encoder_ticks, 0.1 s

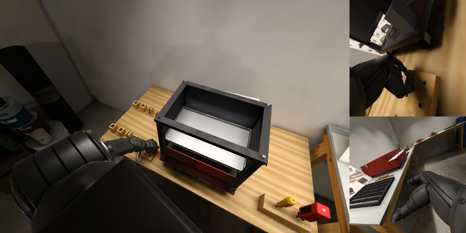R joints -25 6 37 100 14 -13 79, 360 -519 238, 90 5 -43, 5 -100 0, 81, tips 13 -10 103, 18 85 105, 3 89 105, -11 90 102, -24 87 86. L joints -8 43 -22 58 116 -17 -95, 354 446 27, 10 15 -98, -90 43 -3, 1, tips 15 -28 90, 16 -47 91, 5 -37 55, -8 -34 50, -18 -34 45. Torso joints 829. Base. Head 41 49. Camera 110 52 857, 50 43 -75, 66 -75 0
1766,2111,2473,3187,2210,1898,2948,81,13,-10,103,18,85,105,3,89,105,-11,90,102,-24,87,86,1960,2538,1802,2709,3363,1860,973,1,15,-28,90,16,-47,91,5,-37,55,-8,-34,50,-18,-34,45,829,0,0,2048,2517,2603

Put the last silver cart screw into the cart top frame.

1766,2111,2473,3186,2210,1898,2948,81,13,-11,103,17,89,104,3,90,106,-10,90,103,-24,88,86,1959,2538,1803,2710,3363,1860,973,0,14,-31,89,16,-45,90,5,-37,56,-8,-34,49,-18,-34,45,829,0,0,2048,2515,2603
